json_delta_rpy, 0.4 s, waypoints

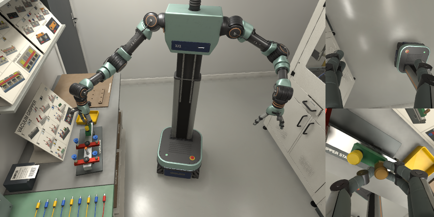R 500 -571 125, -4 -5 -100, -60 -80 6, 15, tips 0 -16 144, 12 15 145, -12 17 146. L 377 503 138, 0 0 -100, 0 -100 0, 126, tips 0 75 145, 12 -74 147, -12 -74 147. Base. Camera 1345 5 1046, -74 -10 -66, -14 99 1

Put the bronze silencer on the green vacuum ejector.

{"right": {"position": {"x": 0.2, "y": -3.1, "z": -0.8}, "rotation": {"roll": -0.2, "pitch": 0.0, "yaw": -50.8}, "grip": 0.00, "thumb": {"thumb_x": 0.0, "thumb_y": 9.0, "thumb_z": -3.0}, "index": {"index_x": 0.0, "index_y": -7.0, "index_z": -2.5}, "middle": {"middle_x": 0.0, "middle_y": -9.1, "middle_z": -3.1}}, "left": {"position": {"x": 0.4, "y": -0.1, "z": 0.0}}, "base": {"forward": 0.0, "left": 0.1, "turn_left": 0.0}}
